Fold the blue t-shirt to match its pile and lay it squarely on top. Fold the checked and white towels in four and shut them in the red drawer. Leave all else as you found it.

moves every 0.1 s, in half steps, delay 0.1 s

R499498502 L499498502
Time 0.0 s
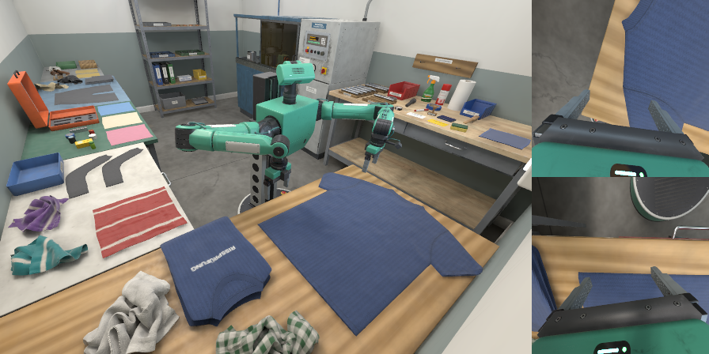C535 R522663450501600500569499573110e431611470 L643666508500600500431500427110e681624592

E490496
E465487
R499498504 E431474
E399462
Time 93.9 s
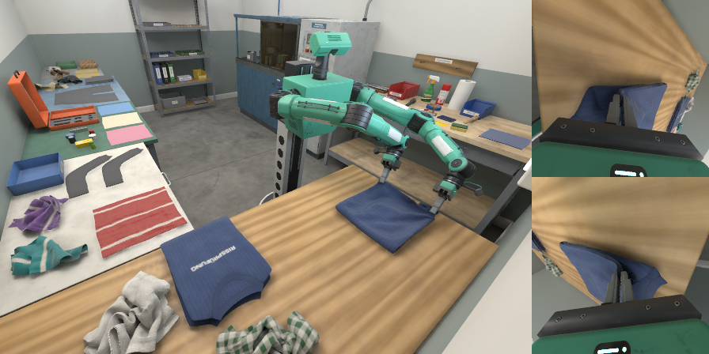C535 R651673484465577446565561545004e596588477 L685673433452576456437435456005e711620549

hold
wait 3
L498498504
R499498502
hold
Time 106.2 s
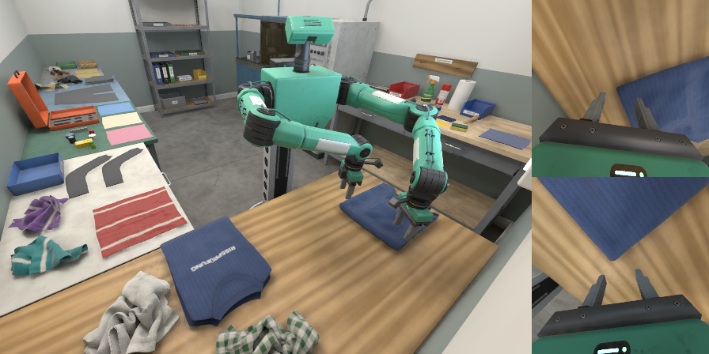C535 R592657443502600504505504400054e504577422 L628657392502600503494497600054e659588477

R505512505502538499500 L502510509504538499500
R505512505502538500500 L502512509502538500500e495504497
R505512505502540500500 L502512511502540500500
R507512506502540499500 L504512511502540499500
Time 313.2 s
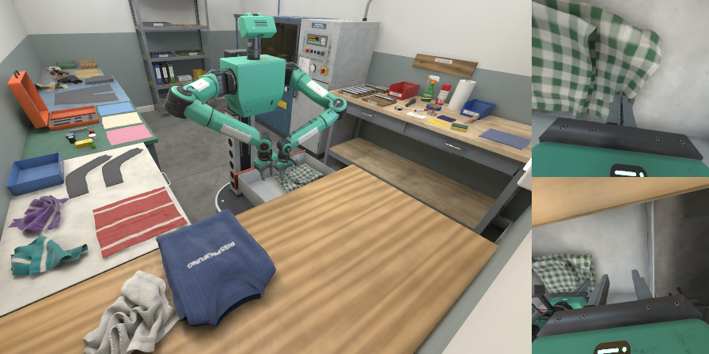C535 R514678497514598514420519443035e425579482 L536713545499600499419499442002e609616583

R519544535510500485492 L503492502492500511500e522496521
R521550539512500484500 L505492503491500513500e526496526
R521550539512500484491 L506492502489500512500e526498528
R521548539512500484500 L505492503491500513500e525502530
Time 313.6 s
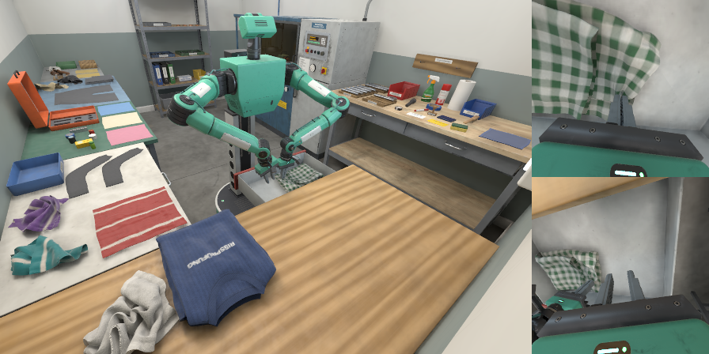C535 R518687504523595521423531445018e426586481 L537711545491599494419490442002e614616587

R521548539512500484493 L505492503491500513500e525502530
R521548539510500483500 L505492503491500513500
R519548538509500484490 L503492502491500513500
R519548538510500485500 L503492502491500513500
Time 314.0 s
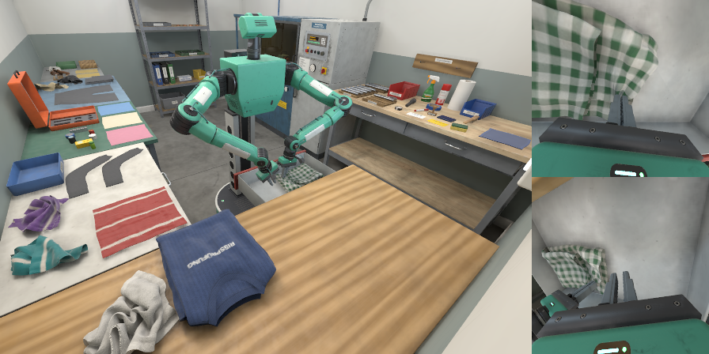C535 R522698511534590529427544448001e427596481 L538710545482598487421478443002e619616593

R522548538510500485500e515550506 L506492502491500513500
R525546537508500489500e527542504 L505492503490500515500
R529542538505500493500 L505492503490500515500
R535540537 L505492503491500513500
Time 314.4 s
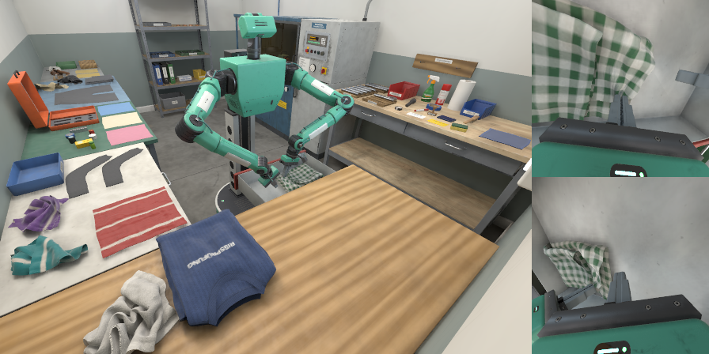C535 R527708518541584534431554451000e430606482 L539709545473594481423467445002e623617600

R539534538 L504490501491500513500
R543524536 L504490501491500513500
R545510537 L503490502491500513500
R541502532 L502492504494500508500
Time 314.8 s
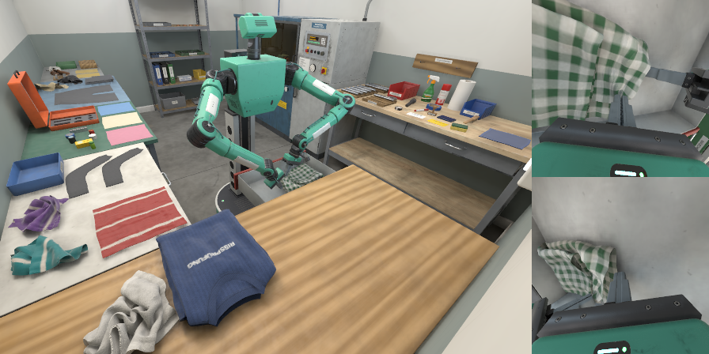C535 R536714526542584535432554451000e441612483 L540707545465590475427456448002e627618607

R532500525 L500494503497500505500
R515500513
R504498505
hold
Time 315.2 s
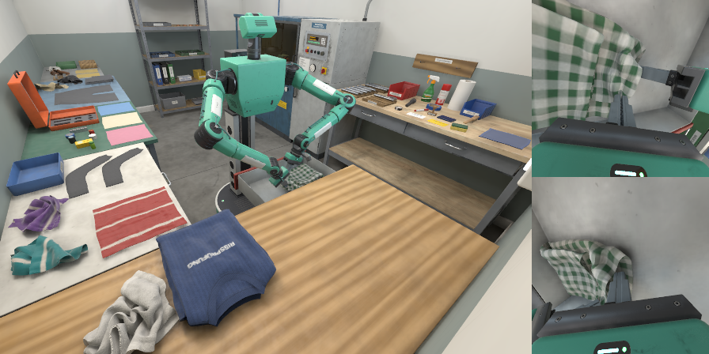C535 R541715530542584535432554451000e448614484 L541706545461588473428453449002e628618610

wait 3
R499500502
R498502499498502499500
R498504499
R499504502
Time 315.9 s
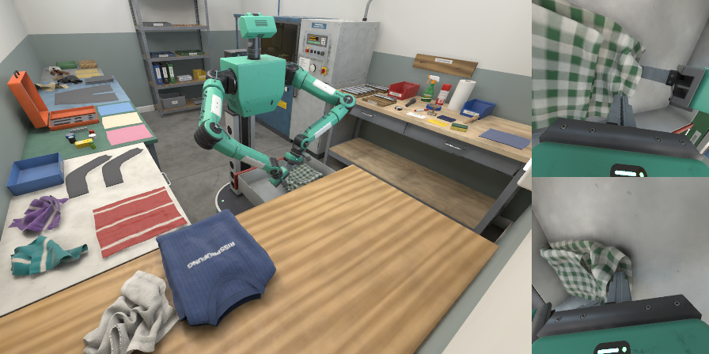C535 R541715529542584534432554451000e448614484 L540706545462588473428453449002e628618610

R500504503
R500504503
R499506502
R498506503
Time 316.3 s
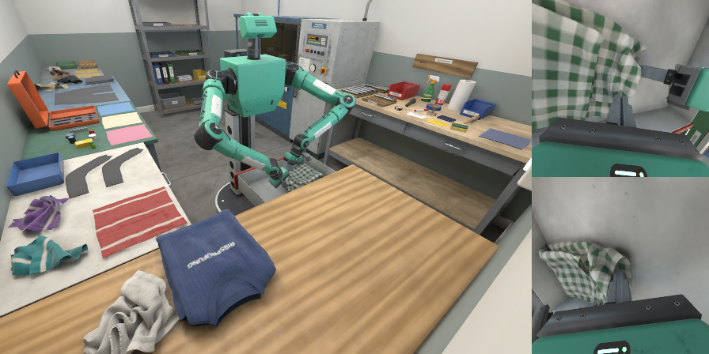C535 R541716529543584534431554451000e448615484 L540706545462588473428453449002e628618610

R498498503
hold
hold
hold
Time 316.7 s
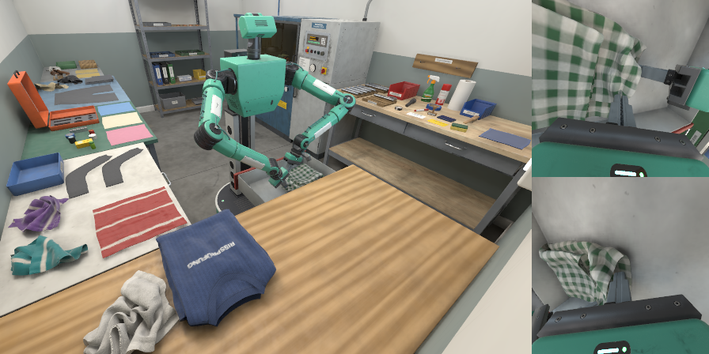C535 R541716529543584534431554452000e448615484 L540706545462588473428453449002e628618610

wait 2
R499500502 L496500502
R499502502501498498500 L492502504501500498500
R501504498 L488506506502500497500
R503504495 L485508507502500497500
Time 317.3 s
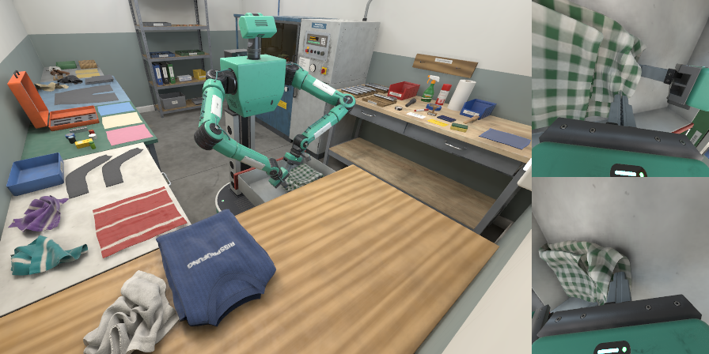C535 R541716529543584534432555451000e448615484 L540706545462588473428453449002e628619609

R506504492 L484510506502500494500
R507504490 L485510504503500492500
R508504489 L485510507506500492500
R509504487 L485510507507500490500
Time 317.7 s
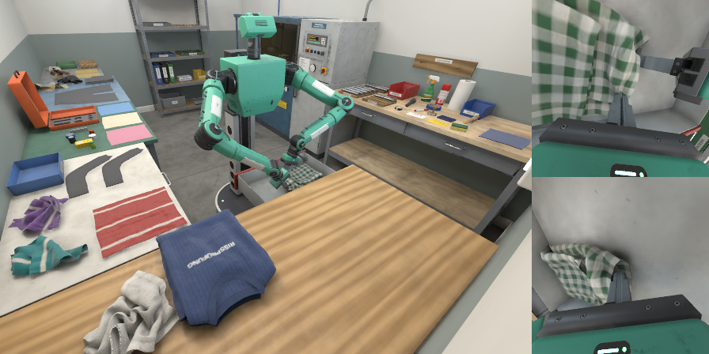C535 R542716528543583535433555451000e448615484 L537708546466590475426457448002e626621607

R510504485 L484510508507500490500
R510504485 L484510508508500489500
R508504489 L488508506507500490500
R506504492 L491506506505500493500
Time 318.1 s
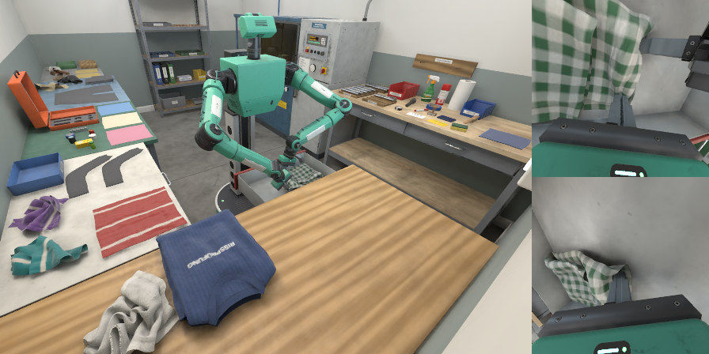C535 R544716525543583535432555451000e448616485 L534711548472594480424466446002e622622602

L495502504
hold
hold
hold
hold
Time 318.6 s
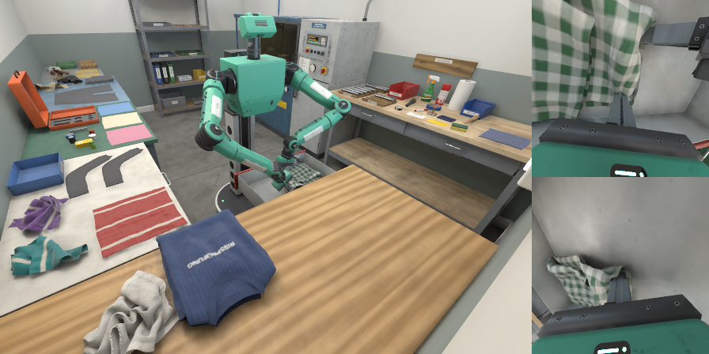C535 R545716523543583535432555451000e448616485 L533712548475595482423469445002e620623600

hold
L500500500
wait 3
L498500503503500495500
L495502504507500490500
L491504506509500484500e475494463
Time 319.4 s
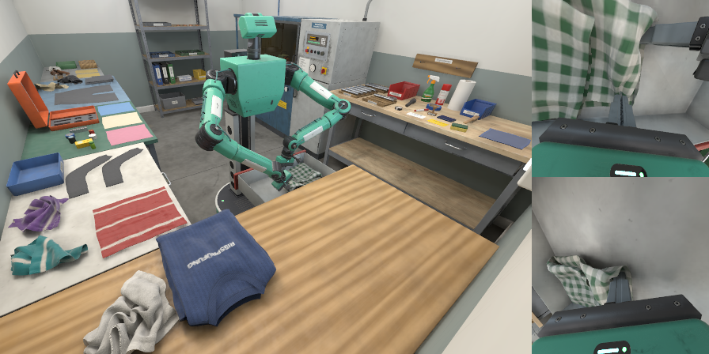C535 R545716523543583535432555451000e448616485 L532712548477596483422471444002e620623599

L489506509511500481500e468494455
L487506508512500479500e462498453
L488506506512500479500e461498455
L491508506514500480500e460498457
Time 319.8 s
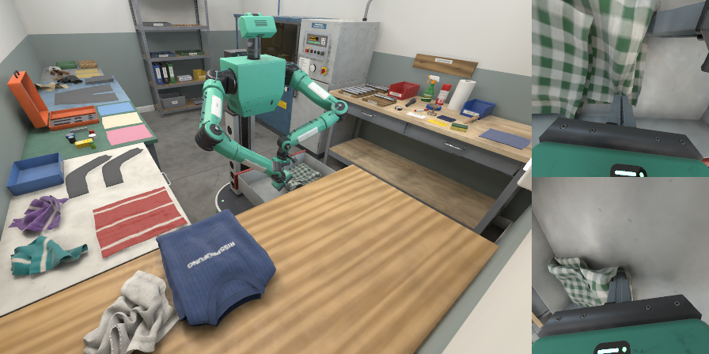C535 R545716523543583535432555451000e449616485 L530714549490599491419486443002e614622591

L495510504514500480500e460498460
L496510502512500484500
L498506503508500489500
hold
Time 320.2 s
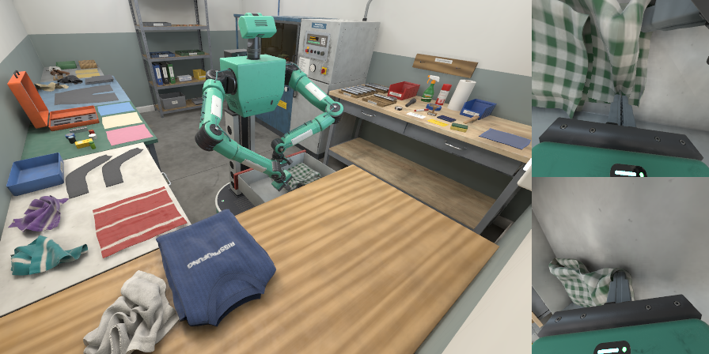C535 R545716523543583535433555451000e449616485 L529716550502600500418502442002e606622582

L499500502501500498500
hold
hold
hold
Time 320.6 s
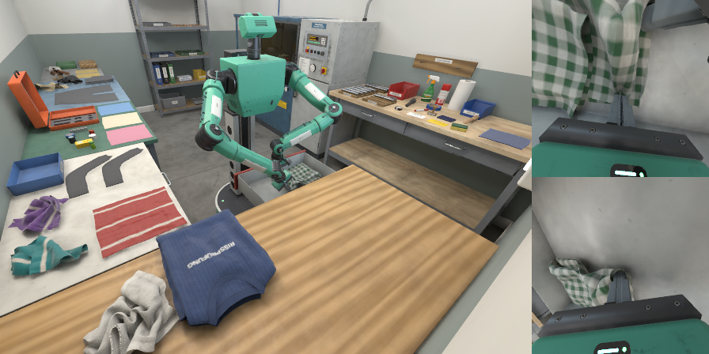C535 R545716523543583535433555451000e448616485 L529716550504600501418504442002e604622581

hold
L500500503
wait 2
L500502500
hold
L499502502500500500512
L494500498
L489500495500500500516
